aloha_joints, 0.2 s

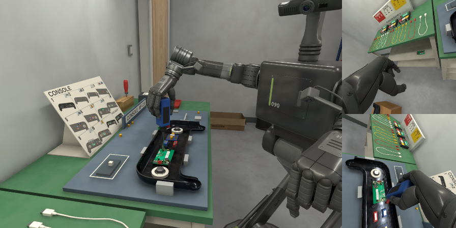R joints 102 55 -84 114 -104 73 -137, 486 -189 191, -2 -1 -100, 95 31 -2, 35, tips 23 22 124, 20 72 125, 3 71 124, -14 69 121, -28 68 109. L joints -19 113 26 127 76 -55 58, 423 310 167, 0 0 -100, -100 0 0, 24, tips 15 -20 125, 15 -74 126, 6 -44 74, -10 -40 66, -21 -39 59. Torso joints 272. Base. Camera 755 470 428, -39 -86 -32, -91 41 1
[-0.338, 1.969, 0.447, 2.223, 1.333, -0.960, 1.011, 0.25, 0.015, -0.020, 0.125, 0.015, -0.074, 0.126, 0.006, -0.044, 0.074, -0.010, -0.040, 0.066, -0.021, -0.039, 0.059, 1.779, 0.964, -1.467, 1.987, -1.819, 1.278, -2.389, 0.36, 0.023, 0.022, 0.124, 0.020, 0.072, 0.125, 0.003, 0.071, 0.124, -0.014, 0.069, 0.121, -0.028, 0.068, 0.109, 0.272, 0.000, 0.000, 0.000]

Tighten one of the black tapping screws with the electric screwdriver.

[-0.339, 1.969, 0.446, 2.223, 1.332, -0.960, 1.012, 0.26, 0.015, -0.019, 0.125, 0.015, -0.074, 0.126, 0.006, -0.044, 0.075, -0.010, -0.040, 0.065, -0.021, -0.039, 0.059, 1.760, 0.984, -1.447, 1.959, -1.735, 1.223, -2.585, 0.19, 0.028, 0.062, 0.107, 0.020, 0.047, 0.118, 0.004, 0.060, 0.121, -0.013, 0.065, 0.120, -0.027, 0.068, 0.109, 0.272, 0.000, 0.000, 0.000]
